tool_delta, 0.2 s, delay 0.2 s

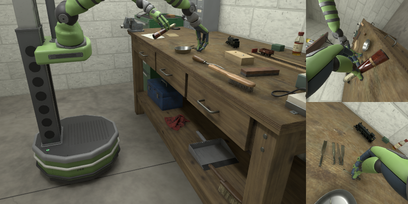R 277 312 1465, -5 100 -2, 91 5 40, 0, tips 15 33 146, 24 44 144, 6 45 144. L 84 221 1662, 60 80 1, -34 25 91, 23, tips 15 -24 147, 23 -62 144, 6 -62 144. Camera 1230, -1 41 91, 100 1 0

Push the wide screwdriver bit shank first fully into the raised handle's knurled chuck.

R535492503500498458500t500505500i499497499m500498499 L500500500500500500485t501477499i498517493m499510495
